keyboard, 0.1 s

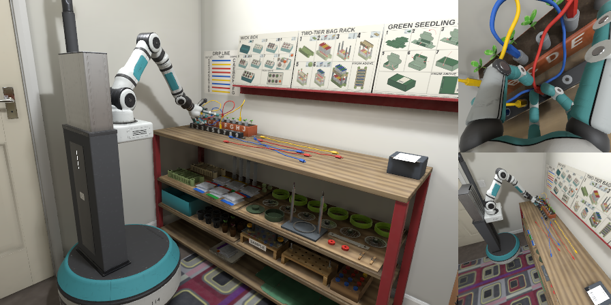R -153 325 1983, 59 62 52, -40 78 -48, 20, tips 0 -17 131, 113 -37 129, 12 13 133, -12 15 133, -110 -36 132. Base. Camera 1173, 1 27 96, 100 -2 0

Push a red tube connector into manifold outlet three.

> d1 f2 w1 x1 middle -1 1 0
